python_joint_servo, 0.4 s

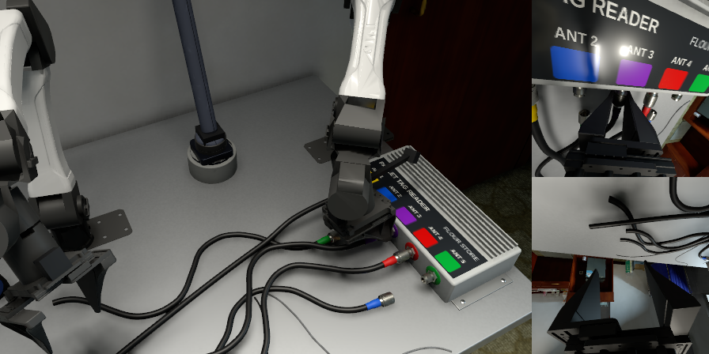R joints -15 -26 128 46 69 -38, 318 -332 127, 58 22 -79, -46 88 -9, 75. L joints 38 7 120 47 104 -51, 327 187 36, 23 13 -96, 97 1 23, 19. Camera 742 -267 747, -63 33 -70, 46 89 0
right.servo_j([-0.262, -0.453, 2.230, 0.799, 1.205, -0.665])
right.gripper.move(0.075)
left.servo_j([0.664, 0.121, 2.093, 0.825, 1.822, -0.893])
left.gripper.move(0.019)

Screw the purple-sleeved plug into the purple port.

left.servo_j([0.587, 0.290, 1.867, 1.081, 1.674, -0.971])
left.gripper.move(0.009)
